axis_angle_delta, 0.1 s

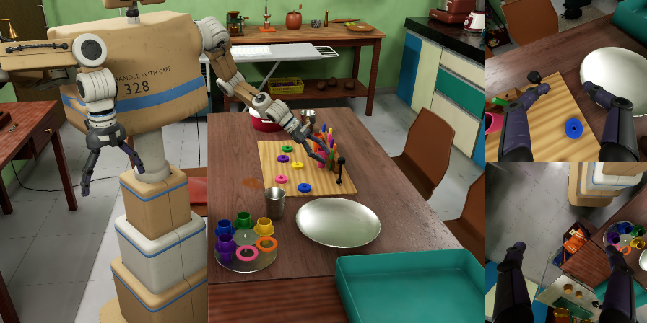R 309 -268 361, 0 0 -100, 0 100 0, 126, tips 0 -74 146, 0 74 147. L 359 505 158, 71 33 -62, 41 -91 0, 54, tips 0 36 146, 0 -35 146. Base. Camera 1178 -628 882, -65 59 -48, 68 74 -2

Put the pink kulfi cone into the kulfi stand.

right position: 0.0 0.0 0.0; rotation: 0.23 -0.97 0.00 0.1
left position: -2.8 4.3 0.2; rotation: 0.01 -0.02 1.00 9.7; gripper: 5.4; thumb: 0.0 0.0 0.0; index: 0.0 0.0 0.0
